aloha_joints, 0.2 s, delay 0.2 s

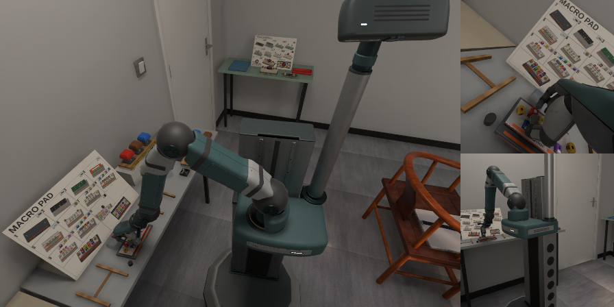R joints 84 46 116 -23 11, 133 -536 783, 12 -6 -99, -5 -100 5, 8, tips 18 30 107, 18 63 108, 7 44 68. Torso joints 617. Base. Camera 552 -52 1691, -75 -11 -65, -16 99 1
[1.475, 0.802, 2.033, -0.398, 0.189, 0.08, 0.018, 0.030, 0.107, 0.018, 0.063, 0.108, 0.007, 0.044, 0.068, 0.617, 0.000, 0.000, 0.000]

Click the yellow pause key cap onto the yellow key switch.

[1.477, 0.730, 2.139, -0.433, 0.187, 0.08, 0.018, 0.031, 0.107, 0.018, 0.063, 0.108, 0.007, 0.044, 0.073, 0.617, 0.000, 0.000, 0.001]
